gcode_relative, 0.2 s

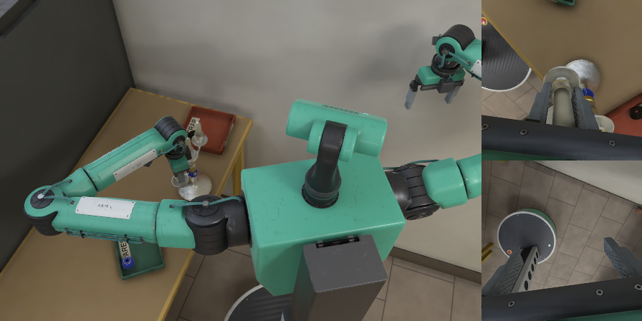R 354 -415 1231, 0 0 -100, 0 -100 0, 110. L 397 314 997, 1 0 -100, 97 23 1, 28. Base. Camera -460 257 2207, 58 -9 -81, -17 -98 -1

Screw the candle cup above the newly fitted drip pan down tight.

T2 G91 G1 X0.0 Y0.0 Z0.0 A0.0 B0.0 C-15.6 S0.0
